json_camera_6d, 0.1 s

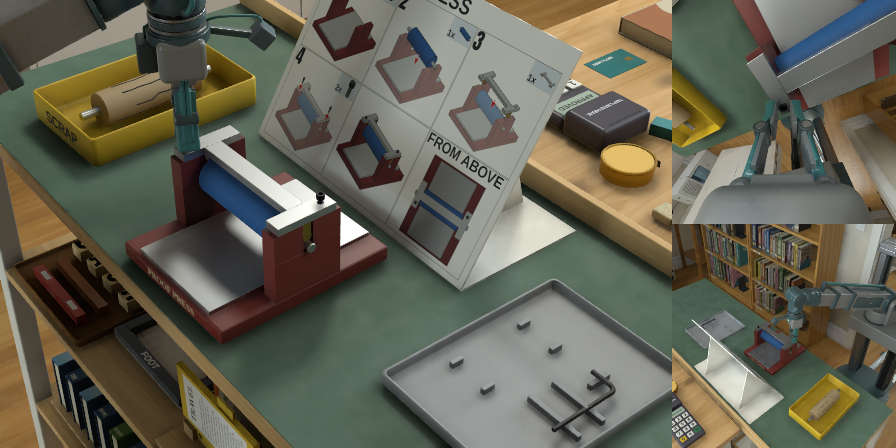R -173 -105 1279, -1 79 61, 22 59 -77, 16. Base. Camera 832, 0 -80 -60
{"arm": {"position": [-0.173, -0.105, 1.279], "rotation": [0.976, -0.124, 0.177, 0.216, 0.595, -0.774], "gripper": 0.016}, "base": [0.000, 0.000, 0.000]}

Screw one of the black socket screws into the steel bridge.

{"arm": {"position": [-0.173, -0.106, 1.279], "rotation": [0.976, -0.124, 0.178, 0.217, 0.593, -0.775], "gripper": 0.000}, "base": [0.000, 0.000, 0.000]}
